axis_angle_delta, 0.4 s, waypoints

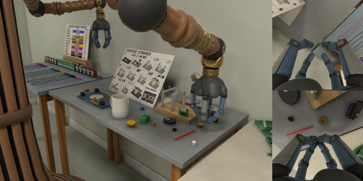R 484 -609 69, 0 0 -100, 33 -94 0, 8, tips 0 -13 178, 13 0 178, 0 14 178, -14 0 178. L 638 305 268, 0 0 -100, -100 6 0, 42, tips 0 31 179, 31 0 179, 0 -31 179, -31 0 179. Base. Camera -281 -1000 452, 66 68 -31, 72 -69 1

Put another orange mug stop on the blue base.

right position: -0.6 8.2 4.0; rotation: 0.02 0.01 1.00 10.6; gripper: 0.0; thumb: 0.0 0.8 -0.5; index: -1.3 0.0 -0.7; middle: 0.1 -1.3 -0.7; ring: 1.4 0.0 -0.8
left position: 0.0 0.1 0.0; gripper: 4.2; thumb: 0.0 0.1 0.0; index: 0.1 0.0 0.0; middle: 0.0 -0.1 0.0; ring: 0.0 0.0 0.0
base: 0.0 0.0 0.0
